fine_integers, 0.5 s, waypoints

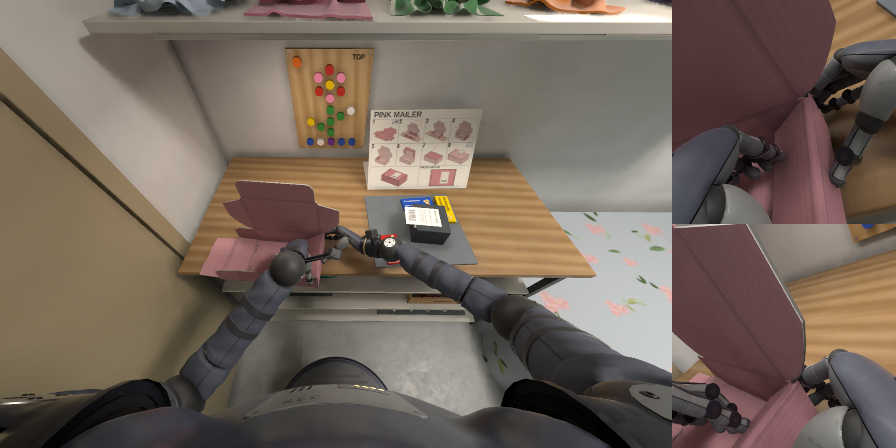R 505 48 830, -25 88 -41, 96 29 2, 84, tips 14 -2 126, 20 96 127, 4 98 126, -12 95 122, -28 96 107. L 440 86 837, 2 -12 -99, -97 -23 0, 96, tips 13 12 122, 20 -101 126, 4 -101 125, -12 -98 122, -28 -96 106. Base. Head 0 53. Camera 124 0 1449, 61 0 -79, 0 -100 0
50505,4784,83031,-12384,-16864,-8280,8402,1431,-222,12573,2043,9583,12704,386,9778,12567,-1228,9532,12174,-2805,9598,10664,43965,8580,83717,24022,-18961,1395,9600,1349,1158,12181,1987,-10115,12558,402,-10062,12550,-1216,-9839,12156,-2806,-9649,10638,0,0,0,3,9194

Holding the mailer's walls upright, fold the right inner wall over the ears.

50373,4945,82917,-12367,-16855,-8260,6886,1525,48,12655,2066,9562,12661,385,9756,12568,-1233,9551,12177,-2777,9577,10624,43880,7608,82563,20998,-19479,517,7616,1550,35,12461,2091,-9197,12711,404,-9788,12549,-1220,-9581,12154,-2813,-9597,10617,-7,-1,2,7,9192
